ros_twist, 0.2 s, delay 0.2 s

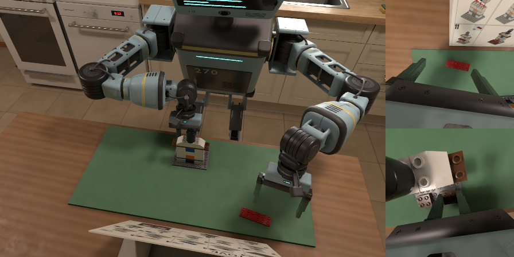R 408 -86 46, 26 0 -97, 1 -100 0, 31. L 654 225 128, 25 -6 -97, -20 -98 0, 110. Base. Camera 1080 52 843, -68 -11 -72, -17 99 1

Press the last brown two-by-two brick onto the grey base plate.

right_twist: {linear: {x: 0.000, y: 0.000, z: -0.023}, angular: {x: 0.00, y: 0.00, z: 0.00}}
right_gripper: {position: 0.016}
left_twist: {linear: {x: 0.000, y: 0.000, z: 0.000}, angular: {x: 0.00, y: 0.00, z: 0.00}}
left_gripper: {position: 0.110}
cmd_vel: {linear: {x: 0.000, y: 0.000}, angular: {z: 0.00}}
